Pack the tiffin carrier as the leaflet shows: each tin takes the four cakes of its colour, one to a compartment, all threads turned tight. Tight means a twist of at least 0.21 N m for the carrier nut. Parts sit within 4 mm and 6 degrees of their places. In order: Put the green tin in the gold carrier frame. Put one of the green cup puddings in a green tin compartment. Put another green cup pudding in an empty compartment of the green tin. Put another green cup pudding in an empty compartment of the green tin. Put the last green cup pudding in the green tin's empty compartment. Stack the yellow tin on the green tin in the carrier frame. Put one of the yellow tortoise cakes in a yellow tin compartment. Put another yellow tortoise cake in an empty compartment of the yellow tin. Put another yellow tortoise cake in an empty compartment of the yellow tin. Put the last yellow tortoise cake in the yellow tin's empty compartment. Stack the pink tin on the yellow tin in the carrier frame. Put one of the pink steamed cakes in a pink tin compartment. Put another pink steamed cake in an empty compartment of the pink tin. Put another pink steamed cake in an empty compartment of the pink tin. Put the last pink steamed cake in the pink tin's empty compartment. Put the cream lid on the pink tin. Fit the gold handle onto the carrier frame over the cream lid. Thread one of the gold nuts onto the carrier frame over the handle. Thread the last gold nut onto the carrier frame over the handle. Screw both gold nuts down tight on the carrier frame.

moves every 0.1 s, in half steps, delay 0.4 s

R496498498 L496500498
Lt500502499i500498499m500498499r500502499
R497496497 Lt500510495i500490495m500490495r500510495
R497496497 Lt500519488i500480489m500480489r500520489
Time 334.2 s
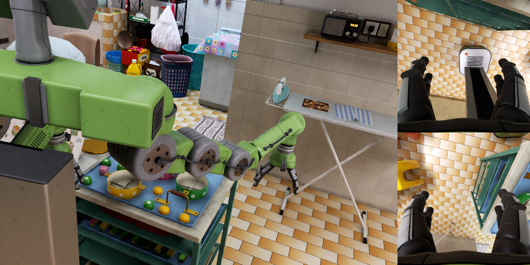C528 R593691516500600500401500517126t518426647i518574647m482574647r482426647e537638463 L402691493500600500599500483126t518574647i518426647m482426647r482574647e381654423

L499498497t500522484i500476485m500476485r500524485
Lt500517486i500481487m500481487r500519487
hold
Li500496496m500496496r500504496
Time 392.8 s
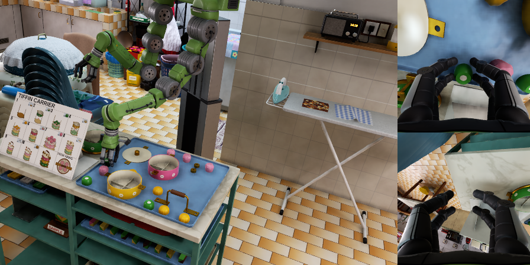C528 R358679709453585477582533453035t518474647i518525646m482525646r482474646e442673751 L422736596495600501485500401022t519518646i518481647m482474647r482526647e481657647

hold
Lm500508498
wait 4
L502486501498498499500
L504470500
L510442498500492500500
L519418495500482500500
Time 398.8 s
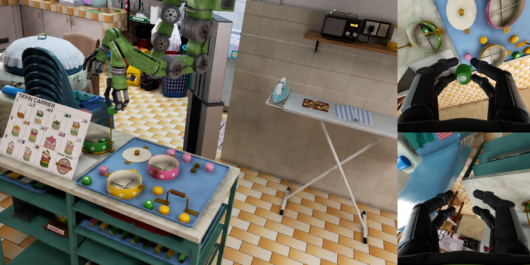C528 R361679740449585488570533436035t518474647i518525646m482525646r482474646e452672763 L428666598497600497571500430021t519519646i518483645m482476646r482523646e481632651

B499501488
B499501490
B499501492
B500501495
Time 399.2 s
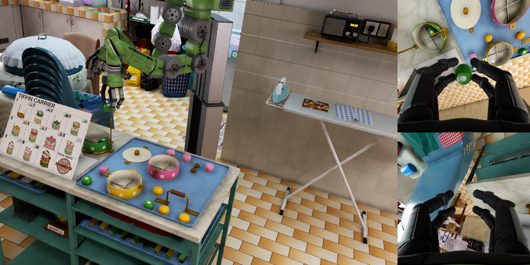C528 R363679747448585491566533433035t518474647i518525646m482525646r482474646e455672765 L422666602497600497567500426021t519519646i518483645m482476646r482523646e478632652

B500500497
hold
B499500497
B499501494
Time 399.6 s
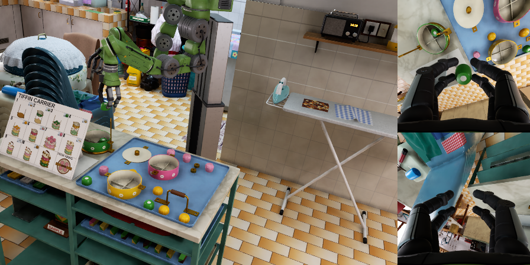C528 R364679751448585492564533431035t518474647i518525646m482525646r482474646e457672767 L419666605496600497565500424021t519519646i518483645m482476646r482523646e477632653

B499501491
B499501489
B499501487
B499501485
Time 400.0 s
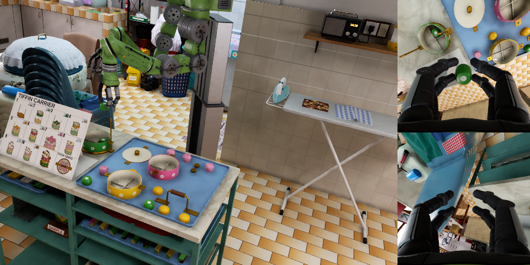C528 R364679752448585493564533430035t518474647i518525646m482525646r482474646e457672767 L418666605496600497565500424021t519519646i518483645m482476646r482523646e476632653

B499501484
B498501484
B498501483
B498501483
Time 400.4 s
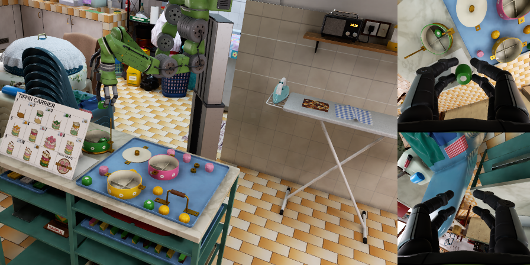C528 R366679757448585494561533428035t518474647i518525646m482525646r482474646e459672769 L415666608496600497562500422021t519519646i518483645m482476646r482523646e474632654

B499501484
B499501485
B499501486
B498501488
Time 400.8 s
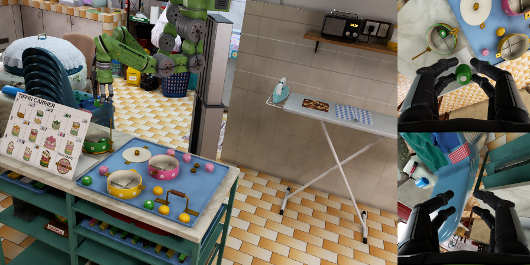C528 R368679763448585497558533425035t518474647i518525646m482525646r482474646e461672771 L410666613496600497558500419021t519519646i518483645m482476646r482523646e471632655

B499501491
B499501493
B500500495
hold
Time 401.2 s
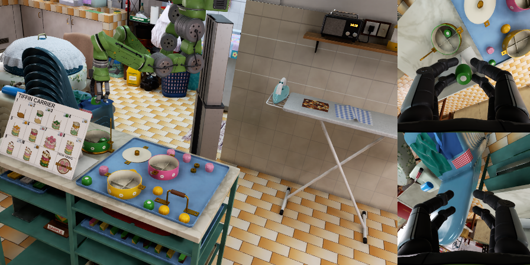C528 R370679770448585499554533423035t518474647i518525646m482525646r482474646e464672772 L405666617496600497554500416021t519519646i518483645m482476646r482523646e469632657

B500500498
B499501497
B499501494
B499501491
